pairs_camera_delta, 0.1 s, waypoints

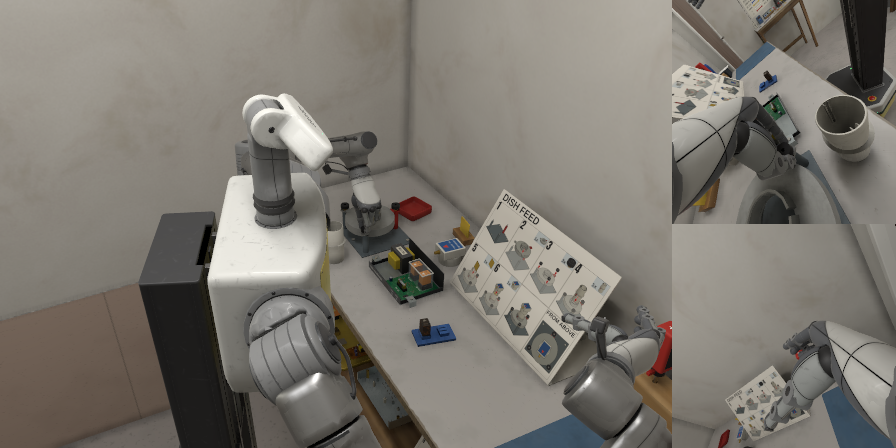R 437 149 1065, -9 -33 94, 99 3 10, 104, tips 9 -10 133, 25 112 135, 7 113 135, -11 113 131. L 82 12 1922, 4 83 55, -37 -50 78, 9, tips 16 -33 134, 16 -69 135, 7 -48 67, -11 -46 60. Base. Camera 1165, -4 -83 -55

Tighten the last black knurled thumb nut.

R: position x=+1 y=+1 z=+0 | L: position x=+2 y=+0 z=+1 rotation rx=+0.1 ry=+0.2 rz=+0.0 grip=-1 thumb thumb_x=+0 thumb_y=+1 thumb_z=+0 index index_x=+0 index_y=-1 index_z=+0 middle middle_x=+0 middle_y=+0 middle_z=+0 ring ring_x=+0 ring_y=+1 ring_z=+1 | base forward=+1 left=+0 turn_left=+0.0
